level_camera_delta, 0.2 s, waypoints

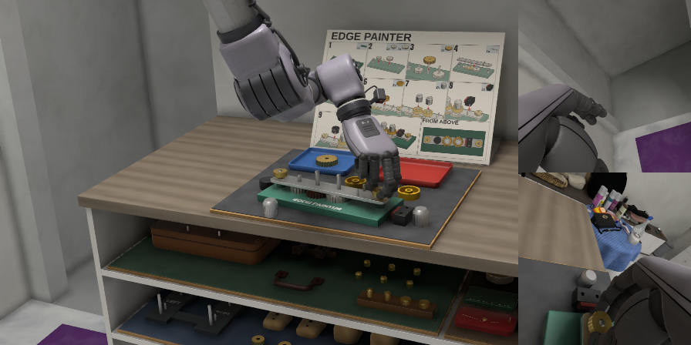R 190 534 1268, -1 100 0, 44 0 -90, 20, tips 15 30 124, 22 65 125, 5 64 125, -11 40 64, -27 38 58. L -717 369 1671, 0 100 0, -11 0 -99, 96, tips 15 12 123, 26 -105 124, 5 -106 125, -16 -106 122, -40 -102 103. Base. Camera 599, -2 36 93, 100 7 0

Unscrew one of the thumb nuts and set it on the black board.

R501500499500462500484t502516495i499491498m500492497r500500497l500500498 L500500500 B500500500
